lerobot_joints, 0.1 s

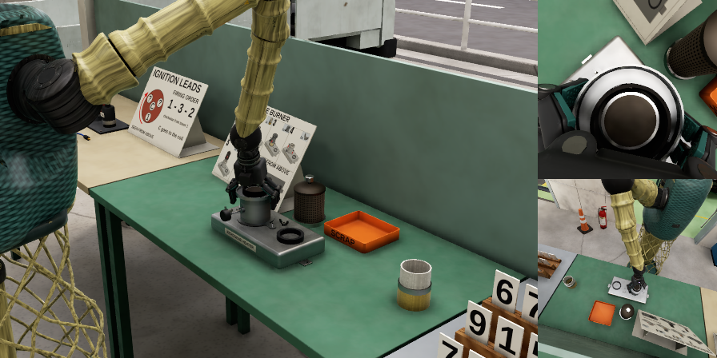R joints 125 28 9 123 -132 -18 -88, 629 -271 103, 26 9 -96, 33 -94 0, 112. Torso joints 800. Base. Camera -748 -1468 909, 71 59 -37, 64 -77 0
{"j1.pos": 125.3, "j2.pos": 27.9, "j3.pos": 9.3, "j4.pos": 123.1, "j5.pos": -132.5, "j6.pos": -18.1, "j7.pos": -87.5, "grip.pos": 100, "t1.pos": 800.0, "forward.pos": 0.0, "left.pos": 0.0, "turn_left.pos": 0.0}

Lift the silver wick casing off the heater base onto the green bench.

{"j1.pos": 125.2, "j2.pos": 27.4, "j3.pos": 9.2, "j4.pos": 122.5, "j5.pos": -132.1, "j6.pos": -17.5, "j7.pos": -87.6, "grip.pos": 100, "t1.pos": 800.0, "forward.pos": 0.0, "left.pos": 0.0, "turn_left.pos": 0.0}
